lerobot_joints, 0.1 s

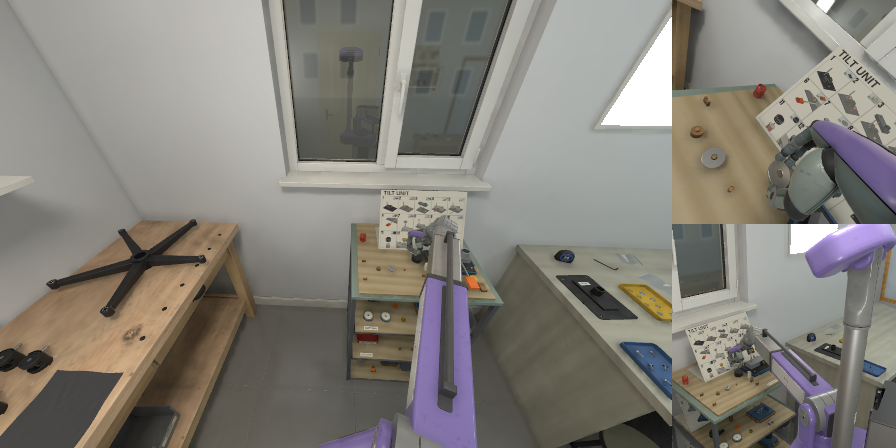R joints 35 91 163 25 -63 -44, 684 -350 116, 0 1 -100, 100 6 0, 29, tips 15 24 122, 24 68 123, 6 68 123, -8 28 65, -17 31 57. Torso joints 703. Base. Camera 41 150 798, 79 -18 -59, -23 -97 0
{"j1.pos": 35.4, "j2.pos": 91.3, "j3.pos": 163.0, "j4.pos": 25.0, "j5.pos": -63.5, "j6.pos": -44.4, "grip.pos": 32, "thumb_x.pos": 14.9, "thumb_y.pos": 23.8, "thumb_z.pos": 122.0, "index_x.pos": 23.7, "index_y.pos": 67.9, "index_z.pos": 123.0, "middle_x.pos": 6.4, "middle_y.pos": 68.4, "middle_z.pos": 122.7, "ring_x.pos": -7.7, "ring_y.pos": 28.4, "ring_z.pos": 65.4, "little_x.pos": -16.7, "little_y.pos": 30.9, "little_z.pos": 57.2, "t1.pos": 702.5, "forward.pos": 0.0, "left.pos": 0.0, "turn_left.pos": 0.0}

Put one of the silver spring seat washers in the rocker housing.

{"j1.pos": 40.1, "j2.pos": 93.4, "j3.pos": 200.9, "j4.pos": 26.5, "j5.pos": -67.3, "j6.pos": -48.0, "grip.pos": 16, "thumb_x.pos": 16.1, "thumb_y.pos": 34.5, "thumb_z.pos": 119.0, "index_x.pos": 22.9, "index_y.pos": 62.8, "index_z.pos": 121.6, "middle_x.pos": 6.4, "middle_y.pos": 62.4, "middle_z.pos": 120.7, "ring_x.pos": -7.7, "ring_y.pos": 28.4, "ring_z.pos": 62.9, "little_x.pos": -16.1, "little_y.pos": 30.3, "little_z.pos": 58.2, "t1.pos": 702.5, "forward.pos": 0.0, "left.pos": 0.1, "turn_left.pos": 0.0}
